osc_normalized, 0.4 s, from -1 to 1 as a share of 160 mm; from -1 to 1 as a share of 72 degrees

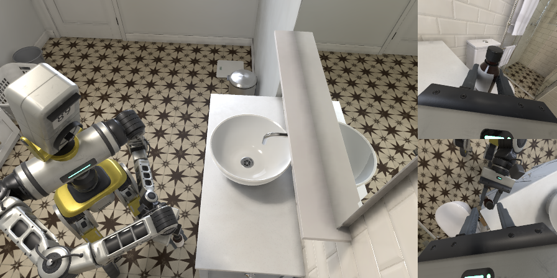R 393 123 269, -20 7 -98, -52 84 17, 42. L 410 146 130, 98 -1 -18, -1 -100 0, 38. Camera 731 10 1215, -46 40 -79, 66 75 0

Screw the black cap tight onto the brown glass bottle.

[0.039, 0.062, -0.375, -0.036, -0.143, 0.116, 0.24, -0.004, -0.054, 0.010, 0.001, 0.000, -0.021, 0.49]
